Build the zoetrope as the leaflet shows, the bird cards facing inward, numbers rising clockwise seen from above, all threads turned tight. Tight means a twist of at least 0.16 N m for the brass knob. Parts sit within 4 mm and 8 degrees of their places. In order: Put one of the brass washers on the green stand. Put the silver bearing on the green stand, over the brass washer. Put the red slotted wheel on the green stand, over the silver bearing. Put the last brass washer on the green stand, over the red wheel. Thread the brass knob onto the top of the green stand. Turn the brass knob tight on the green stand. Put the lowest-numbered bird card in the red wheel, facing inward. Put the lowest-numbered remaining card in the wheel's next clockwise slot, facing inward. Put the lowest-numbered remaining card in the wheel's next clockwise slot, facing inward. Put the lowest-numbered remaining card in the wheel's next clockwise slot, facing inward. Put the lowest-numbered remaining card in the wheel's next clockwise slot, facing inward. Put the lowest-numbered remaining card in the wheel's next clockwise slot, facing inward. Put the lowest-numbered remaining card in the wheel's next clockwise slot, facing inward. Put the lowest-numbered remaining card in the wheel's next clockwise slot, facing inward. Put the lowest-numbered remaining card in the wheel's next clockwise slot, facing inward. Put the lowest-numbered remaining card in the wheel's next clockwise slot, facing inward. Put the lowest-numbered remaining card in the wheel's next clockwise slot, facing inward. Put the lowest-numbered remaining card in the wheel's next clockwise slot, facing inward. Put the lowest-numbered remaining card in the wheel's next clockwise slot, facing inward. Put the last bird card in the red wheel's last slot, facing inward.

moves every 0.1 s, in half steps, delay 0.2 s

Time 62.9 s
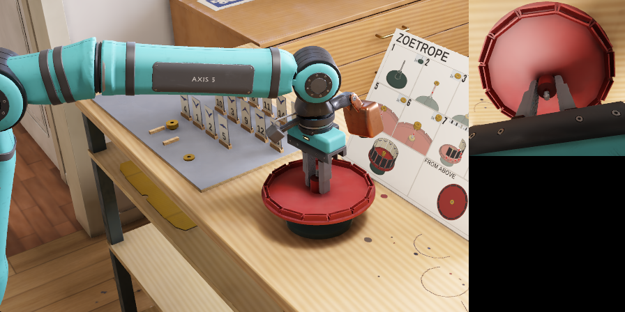C531 R523707561500600500439500579028

hold
R500502498
R499502496
R497502497
R495502497
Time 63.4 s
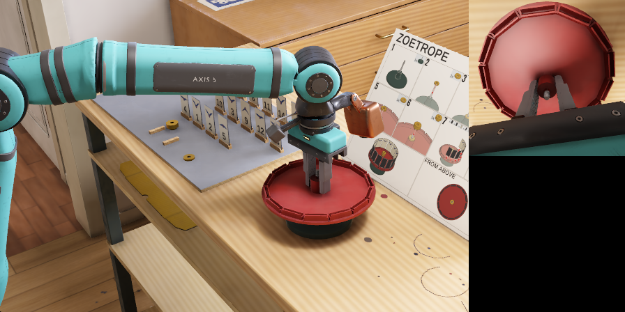C531 R523707561500600500439500579028

R493502497
hold
R491502498
hold
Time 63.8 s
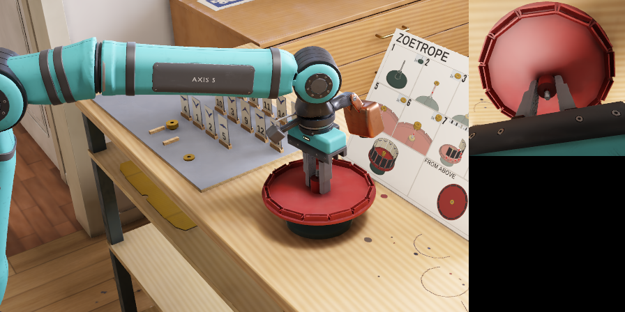C531 R523707561500600500439500579028

R490502500
R492502502
R495502503
R499502504
R503502505
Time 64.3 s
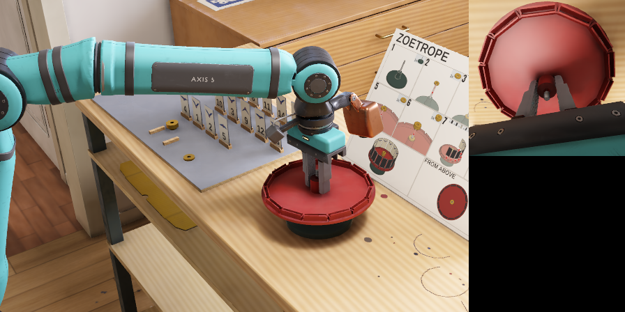C531 R523707561501600500439500579028

R505502505
R505502503
hold
R502502502
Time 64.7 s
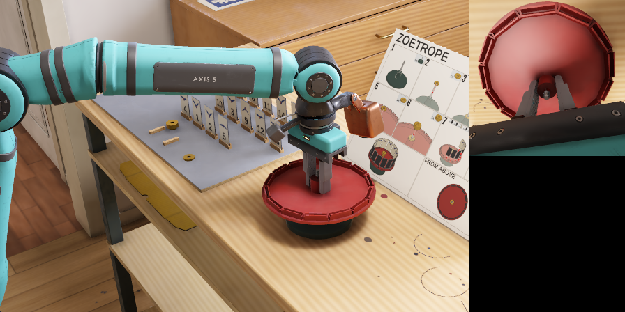C531 R523707561500600500439500579028

R498502500
R498502500500500500500
hold
hold
R499498504
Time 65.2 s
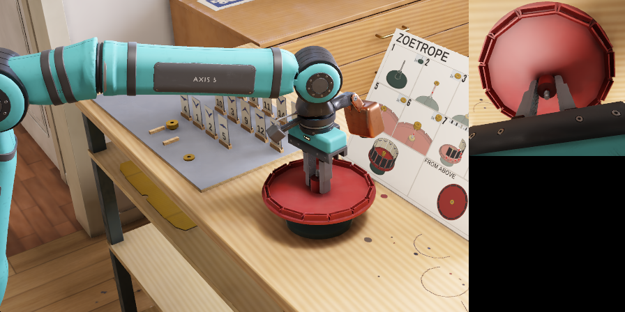C531 R523707561500600500439500579028

R501496506
hold
R503498503
R503500503500500500500
R500500502
R498502500
R496502499
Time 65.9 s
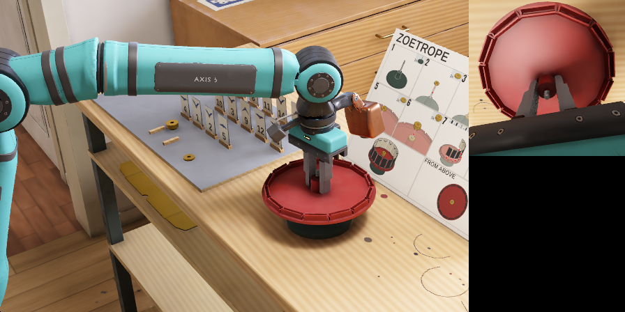C531 R523707561499600500439499579028

R492500500
R491500498
hold
hold
R496502499
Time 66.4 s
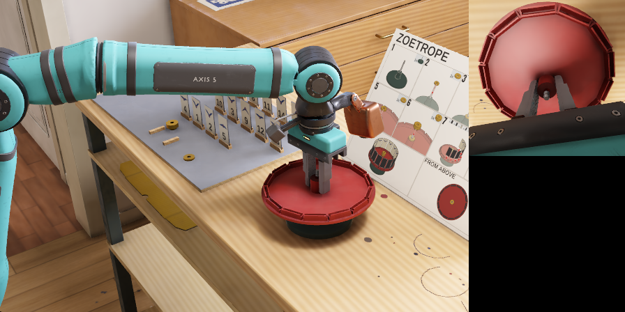C531 R523707561500600500439500579028

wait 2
R497502497
R499502496
hold
R499502494
R500502492
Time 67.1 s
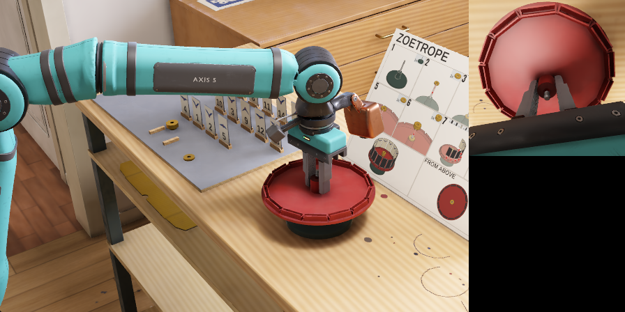C531 R523707561499600500439499579028

hold
R498502490
R498502492
R497502497
R496502499498500500500
R496500501
R497498503
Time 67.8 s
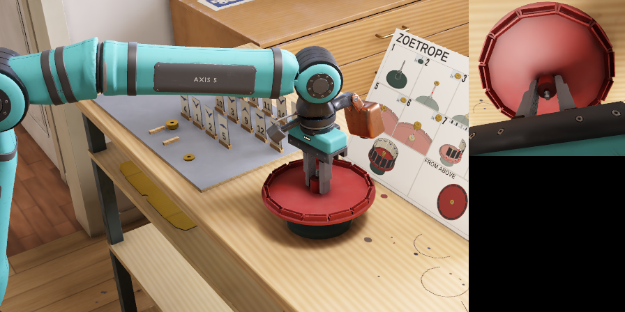C531 R523707561499600500439499579028

R497494505
R499494506
R499498506
R499500504
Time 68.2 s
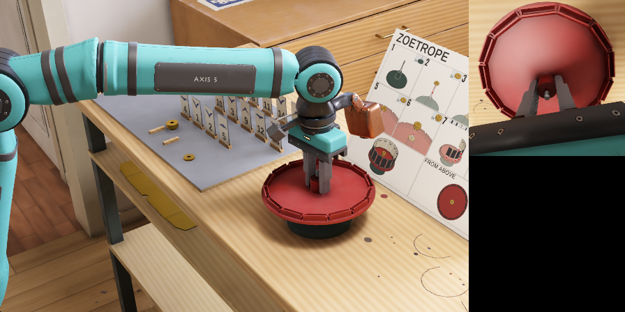C531 R523707561499600500439500579028

R499502504
hold
R498502502
R497502503
R495500503
hold
R493502506
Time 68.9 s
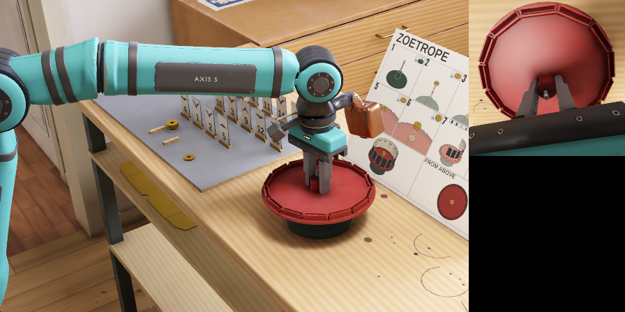C531 R523707561499600499439500579028

R491502506
R489500507
hold
R493498504
R496494501
R500494498
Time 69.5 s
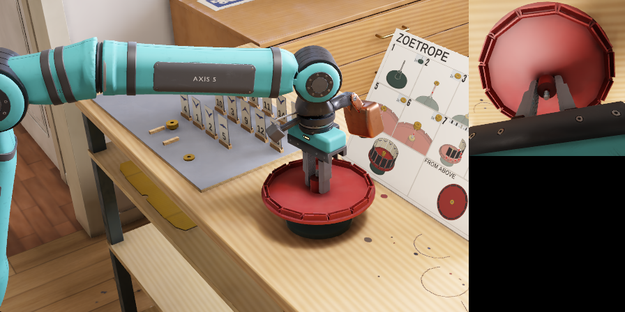C531 R523707561500600499439500579028

R503496495
R503500495
R502502498
R502504498
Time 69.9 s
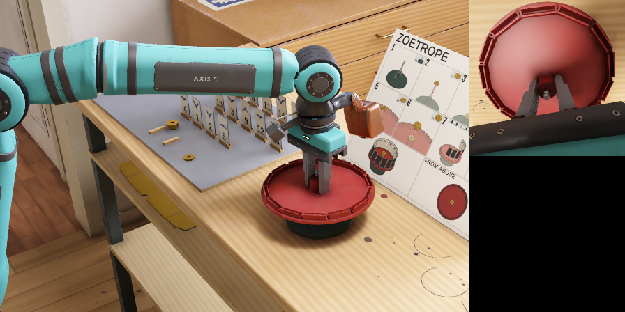C531 R523707561499600499439500579028

R500504500
hold
R498502500
R496502501
R496502501
hold
R498502502
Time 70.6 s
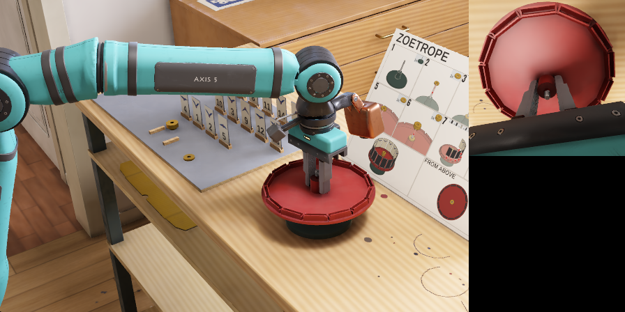C531 R523707561499600500439500579028

R499502504
hold
R501502504
R503502505
hold
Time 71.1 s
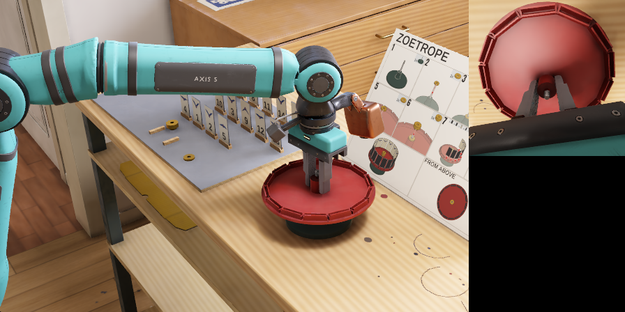C531 R523707561499600499439500579028

R505502505
R505502503
R502502502
R498502498
R493502497
R489500496
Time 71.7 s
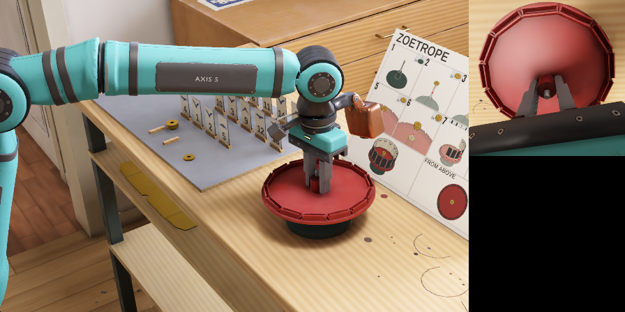C531 R523707561498600499439500579028

R489500496
hold
hold
R494500499
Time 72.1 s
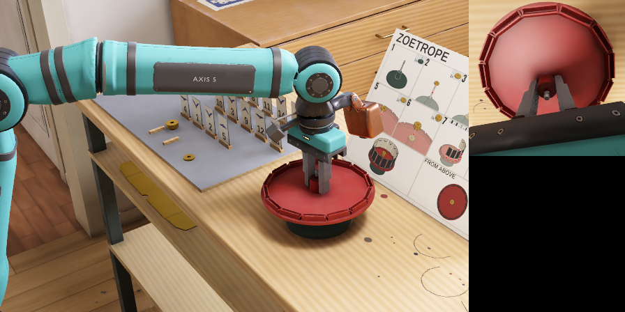C531 R523707561499600500439500579028

R498498500
R500494502
R503496503
R505498503
R503500503
R503502503
